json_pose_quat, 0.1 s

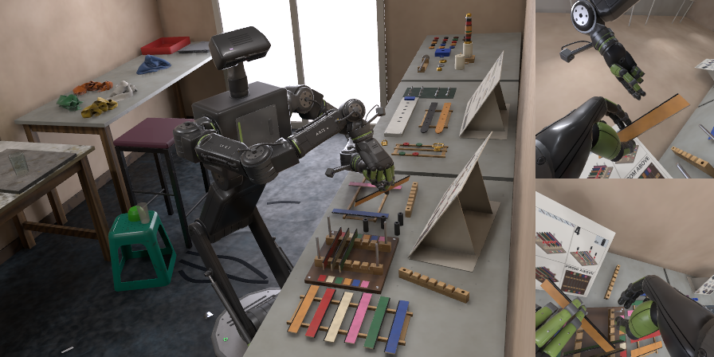R 529 102 273, -14 0 -99, 99 0 -14, 20, tips 15 29 124, 24 64 125, 7 64 126, -10 40 66, -21 39 60. L 489 178 217, 86 -13 -49, -47 17 -87, 25, tips 14 -26 125, 24 -65 126, 6 -66 126, -10 -41 61, -22 -40 55. Base. Camera 1526 -943 1051, -74 50 -45, 60 79 -13
{"right": {"position": [0.529, 0.102, 0.273], "rotation": [0.048, -0.707, -0.704, 0.048], "gripper": 0.020, "thumb": [0.015, 0.029, 0.124], "index": [0.024, 0.064, 0.125], "middle": [0.007, 0.064, 0.126], "ring": [-0.010, 0.040, 0.066], "little": [-0.021, 0.039, 0.060]}, "left": {"position": [0.489, 0.178, 0.217], "rotation": [0.347, -0.530, 0.683, -0.365], "gripper": 0.025, "thumb": [0.014, -0.026, 0.125], "index": [0.024, -0.065, 0.126], "middle": [0.006, -0.066, 0.126], "ring": [-0.010, -0.041, 0.061], "little": [-0.022, -0.040, 0.055]}, "base": [0.000, 0.000, 0.000]}

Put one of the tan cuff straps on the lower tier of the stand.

{"right": {"index": [0.024, 0.063, 0.126], "middle": [0.007, 0.065, 0.126], "ring": [-0.010, 0.040, 0.065], "little": [-0.022, 0.039, 0.060]}, "left": {"position": [0.499, 0.168, 0.223], "rotation": [0.393, -0.535, 0.630, -0.404], "gripper": 0.010, "thumb": [0.015, -0.033, 0.124], "index": [0.024, -0.062, 0.125], "middle": [0.006, -0.064, 0.125], "little": [-0.021, -0.040, 0.055]}}
